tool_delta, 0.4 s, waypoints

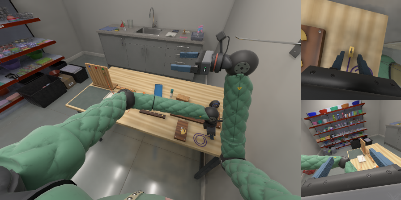R 116 215 444, -88 15 45, 45 -1 89, 110. L 421 722 381, 35 93 -14, -38 0 -93, 40. Camera 753, 0 71 71, 100 0 0

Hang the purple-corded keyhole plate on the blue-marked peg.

R500499501500500500500 L494501521500500500500
